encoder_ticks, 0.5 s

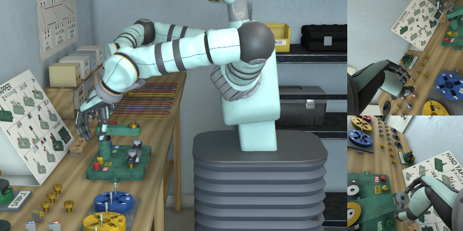R joints 102 38 -82 102 97 -71 73, 459 53 154, -12 -6 -99, 76 64 -14, 18, tips 14 18 91, 14 58 92, 5 38 54. L joints 60 124 -62 114 137 -48 -6, 403 454 218, 0 0 -100, -94 34 0, 19, tips 13 -24 105, 20 -55 105, 5 -55 105. Torso joints 254. Base. Camera 127 1760 617, 6 -96 -26, -100 -6 -1
3207,2475,1114,3213,3146,1237,2875,18,14,18,91,14,58,92,5,38,54,2734,3455,1341,3340,3610,1502,1978,19,13,-24,105,20,-55,105,5,-55,105,254,0,0,2048

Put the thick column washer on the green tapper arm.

3135,2512,1161,3206,3169,1323,2818,2,14,21,90,14,53,89,5,38,54,2734,3455,1340,3340,3611,1503,1977,19,12,-23,104,20,-56,105,5,-55,105,254,0,0,2048
